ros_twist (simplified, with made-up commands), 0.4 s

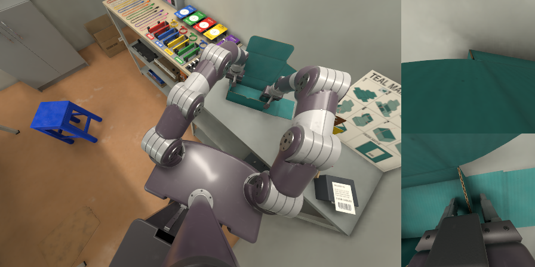R 611 -151 25, 39 2 -92, 4 -100 -1, 55. L 627 74 29, 18 0 -98, 1 -100 0, 13. Base. Camera -4 22 709, 33 14 -93, 39 -92 0

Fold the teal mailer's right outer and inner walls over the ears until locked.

right_twist: {linear: {x: -0.019, y: -0.001, z: 0.150}, angular: {x: 0.15, y: 0.03, z: 0.03}}
right_gripper: {position: 0.060}
left_twist: {linear: {x: -0.001, y: -0.003, z: 0.007}, angular: {x: 0.00, y: 0.00, z: 0.00}}
left_gripper: {position: 0.009}
cmd_vel: {linear: {x: 0.000, y: 0.000}, angular: {z: 0.000}}
